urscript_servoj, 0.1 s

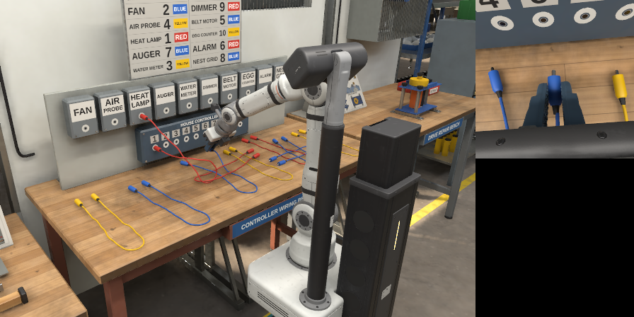R joints -5 -3 123 -10 21 13, 554 26 61, 64 -1 -77, -1 -100 1, 15. Torso joints 213. Base. Camera -616 932 661, 68 -61 -40, -67 -75 1
servoj([-0.0800, -0.0599, 2.1533, -0.1742, 0.3630, 0.2292])
rq_move(221)
set_torso([0.213])
set_base([0.000, 0.000, 0.0000])

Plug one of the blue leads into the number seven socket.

servoj([0.0383, -0.0780, 2.1140, 0.0291, 0.4154, -0.0513])
rq_move(255)
set_base([0.000, 0.000, 0.0001])
